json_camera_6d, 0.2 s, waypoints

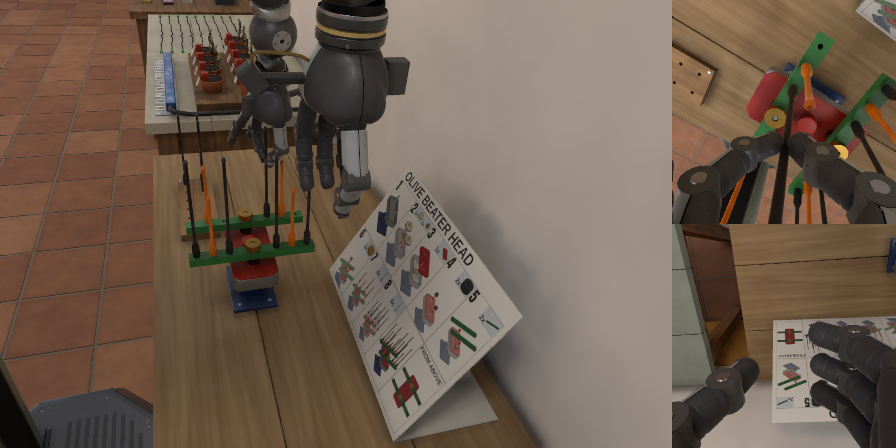R -1 -38 507, -8 80 60, -30 -59 75, 34, tips 0 -26 145, 23 25 147, 0 26 147, -23 25 147. L -132 -129 936, -14 76 64, 67 55 -51, 1, tips 0 11 145, 23 -86 142, 0 -8 147, -23 -84 143. Base. Camera 746, 8 -80 -59
{"right": {"position": [-0.001, -0.038, 0.507], "rotation": [-0.951, 0.114, -0.288, -0.298, -0.590, 0.750], "gripper": 0.034, "thumb": [0.000, -0.026, 0.145], "index": [0.023, 0.025, 0.147], "middle": [0.000, 0.026, 0.147], "ring": [-0.023, 0.025, 0.147]}, "left": {"position": [-0.132, -0.129, 0.936], "rotation": [0.734, -0.355, 0.579, 0.665, 0.546, -0.509], "gripper": 0.001, "thumb": [0.000, 0.011, 0.145], "index": [0.023, -0.086, 0.142], "middle": [0.000, -0.008, 0.147], "ring": [-0.023, -0.084, 0.143]}, "base": [0.000, 0.000, 0.000]}

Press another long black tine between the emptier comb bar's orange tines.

{"right": {"position": [-0.001, -0.038, 0.507], "rotation": [-0.951, 0.114, -0.288, -0.298, -0.590, 0.750], "gripper": 0.034, "thumb": [0.000, -0.026, 0.145], "index": [0.023, 0.026, 0.147], "middle": [0.000, 0.026, 0.147], "ring": [-0.023, 0.024, 0.147]}, "left": {"position": [-0.132, -0.130, 0.936], "rotation": [0.734, -0.355, 0.579, 0.666, 0.546, -0.509], "gripper": 0.000, "thumb": [0.000, 0.004, 0.142], "index": [0.023, -0.086, 0.142], "middle": [0.000, 0.004, 0.142], "ring": [-0.023, -0.084, 0.143]}, "base": [0.000, 0.000, 0.000]}
